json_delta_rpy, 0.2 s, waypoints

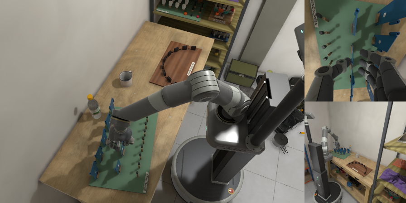R 612 211 152, 12 0 -99, 99 2 12, 21, tips 0 -24 176, 30 21 178, 0 21 178, -30 21 178. Base. Camera 361 697 1338, 9 -55 -83, -99 -15 0

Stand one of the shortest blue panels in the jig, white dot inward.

{"arm": {"position": {"x": -0.2, "y": 0.1, "z": -1.1}, "rotation": {"roll": 0.1, "pitch": -0.1, "yaw": 0.1}, "thumb": {"thumb_x": 0.0, "thumb_y": -0.5, "thumb_z": 0.2}, "index": {"index_x": 0.0, "index_y": 0.4, "index_z": 0.1}, "middle": {"middle_x": 0.0, "middle_y": 0.4, "middle_z": 0.1}, "ring": {"ring_x": 0.0, "ring_y": 0.4, "ring_z": 0.1}}, "base": {"forward": 0.1, "left": 0.0, "turn_left": 0.0}}
